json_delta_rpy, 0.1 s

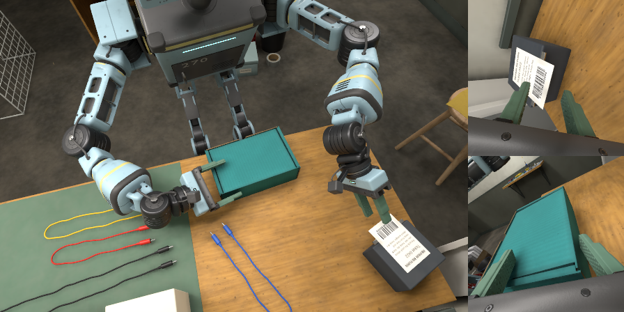R 568 -78 73, -21 94 -27, 95 13 -28, 91. L 793 225 94, 74 19 -64, -62 -15 -77, 45. Base. Camera 892 -125 763, -49 11 -87, 32 94 -7

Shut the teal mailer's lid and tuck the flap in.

{"right": {"position": {"x": 0.1, "y": 0.0, "z": -1.1}}, "left": {"position": {"x": 6.4, "y": 2.2, "z": -1.0}}}
